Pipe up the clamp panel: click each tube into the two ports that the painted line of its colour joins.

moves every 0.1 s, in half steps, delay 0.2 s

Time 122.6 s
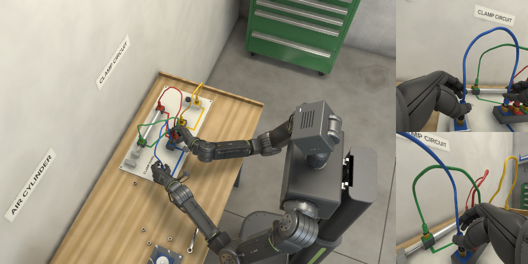C558 R463877478422561513492470595018t513524604i520555606m505554605r492535550l482533546e570877468 L455877444498561580593530479018t513476604i520445605m505445605r491465552l482467547e526867347

Rr500500504l500500502 L503492501r500500502
R500496500504498495500r500500502 Ll500500501
Rl500500501 Ll500500501
Rm500499500l500500501 Lr500501501
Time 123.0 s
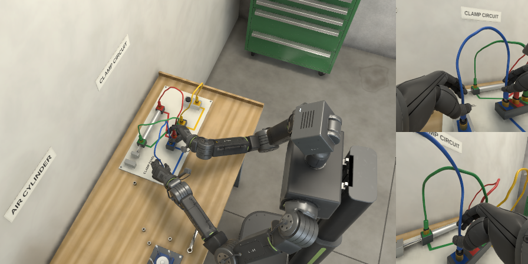C558 R463875478427567513485465593019t512524604i520555606m505556606r492534555l482533549e568876471 L455875444497567574590534473018t512476604i520445605m505445606r491466554l482468549e523865346

Ll500499501
hold
Rt500504501i500495500m500495500 Lt500496500i500505500m500505500
Rt500504501i500494500m500494500 L500498500m500506500
Rt500505500i500494500m500494500 Li500505500m500506500
Rt500507499i500493499m500494499 L499498498t500496501i500506500m500506500
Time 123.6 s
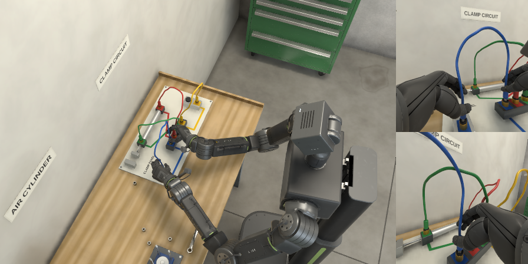C558 R463875478427567514485465593018t512524604i520555606m505554606r492534555l482533550e568876471 L456875444497567574590534473017t512475604i520446605m505446606r491466555l482467550e523865346

R500498500t500507499i500493499m500494499 Li500506500m500506500
Ri500494500m500494500 Lt500496500i500506500m500506500
Rt500505500i500495500m500495500 Lt500493499i500506499m500506499
R503500501t501502500i499494499m500495500 Lt500492499i500507498m500506499
